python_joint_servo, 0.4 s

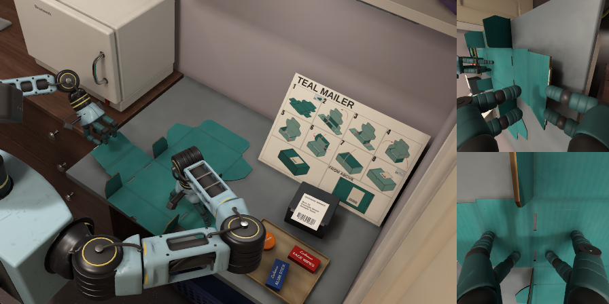R joints 84 45 -101 107 -106 73 158, 471 -160 17, 15 0 -99, 4 100 0, 112, tips 19 -67 132, 19 66 132, -19 28 131, -19 -28 131. L joints 54 57 -65 91 -68 67 108, 483 169 47, -2 -68 -73, 3 73 -68, 29, tips 19 23 110, 19 -22 109, -19 -22 109, -19 23 109. Torso joints 697. Base. Camera -191 -603 1139, 59 32 -74, 55 -83 9
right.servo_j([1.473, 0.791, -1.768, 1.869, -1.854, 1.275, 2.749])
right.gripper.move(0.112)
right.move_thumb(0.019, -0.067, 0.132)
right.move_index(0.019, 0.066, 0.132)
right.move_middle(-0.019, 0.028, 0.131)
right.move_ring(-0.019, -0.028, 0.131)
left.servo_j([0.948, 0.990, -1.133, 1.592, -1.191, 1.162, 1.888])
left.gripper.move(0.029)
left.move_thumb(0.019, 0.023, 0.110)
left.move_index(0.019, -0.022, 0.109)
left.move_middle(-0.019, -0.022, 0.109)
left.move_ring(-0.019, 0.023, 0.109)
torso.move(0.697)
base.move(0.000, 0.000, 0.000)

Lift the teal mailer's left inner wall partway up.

right.servo_j([1.456, 0.785, -1.783, 1.861, -1.885, 1.253, 2.760])
right.gripper.move(0.102)
right.move_thumb(0.019, -0.062, 0.134)
right.move_index(0.019, 0.062, 0.134)
right.move_ring(-0.019, -0.029, 0.131)
left.servo_j([1.060, 0.959, -1.141, 1.675, -1.260, 1.219, 2.082])
left.gripper.move(0.027)
left.move_thumb(0.019, 0.021, 0.109)
left.move_ring(-0.019, 0.021, 0.109)
torso.move(0.696)
